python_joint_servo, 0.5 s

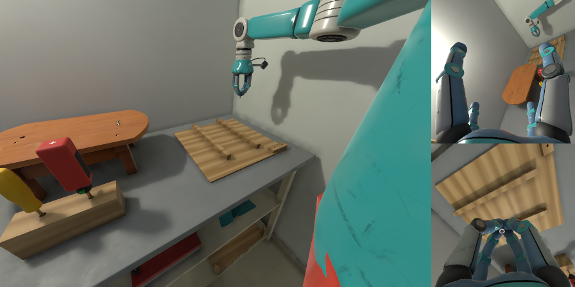R joints 51 72 -43 54 82 -91 -100, 481 -623 228, -1 1 -100, -1 100 1, 0, tips 0 -8 122, 5 0 122, 0 5 122, -7 0 122. L joints 38 55 22 94 -58 82 -119, 451 346 578, 34 -94 -7, -94 -34 5, 126, tips 0 73 123, 73 0 123, 0 -73 123, -73 0 123. Torso joints 549. Base. Head -49 31. Camera 136 -67 366, 56 -64 -52, -75 -66 0
right.servo_j([0.889, 1.257, -0.748, 0.934, 1.435, -1.585, -1.754])
right.gripper.move(0.000)
right.move_thumb(0.000, -0.008, 0.122)
right.move_index(0.005, 0.000, 0.122)
right.move_middle(0.000, 0.005, 0.122)
right.move_ring(-0.007, 0.000, 0.122)
left.servo_j([0.657, 0.964, 0.381, 1.649, -1.013, 1.437, -2.083])
left.gripper.move(0.126)
left.move_thumb(0.000, 0.073, 0.123)
left.move_index(0.073, 0.000, 0.123)
left.move_middle(0.000, -0.073, 0.123)
left.move_ring(-0.073, 0.000, 0.123)
torso.move(0.549)
base.move(0.000, 0.000, 0.000)
head.move(-0.849, 0.550)

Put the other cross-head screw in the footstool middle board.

right.servo_j([0.893, 1.252, -0.750, 0.927, 1.433, -1.585, -1.756])
right.move_thumb(0.000, -0.001, 0.118)
right.move_index(-0.005, 0.000, 0.116)
right.move_middle(0.000, -0.005, 0.116)
right.move_ring(0.003, 0.000, 0.116)
left.servo_j([0.655, 0.964, 0.383, 1.647, -1.012, 1.439, -2.085])
base.move(0.002, -0.006, 0.128)
